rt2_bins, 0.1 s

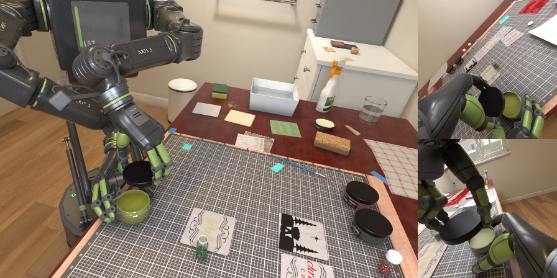R 596 -80 23, 78 28 -56, 42 -90 13, 94, tips 15 -8 124, 23 101 125, 6 101 125, -10 40 66, -21 39 59. L 593 -54 107, 0 1 -100, -83 -56 -1, 68, tips 15 -6 124, 24 -88 125, 6 -89 125, -10 -42 56, -22 -42 51. Camera 1027 -185 479, -70 47 -54, 50 86 10

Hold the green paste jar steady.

0 128 128 127 128 128 128 6 128 128 128 128 128 128 128 128 128 128 128 128 128 128 128 128 128 128 128 128 128 115 128 128 128 128 128 128 128 128 128 128 128 128 128 128 128
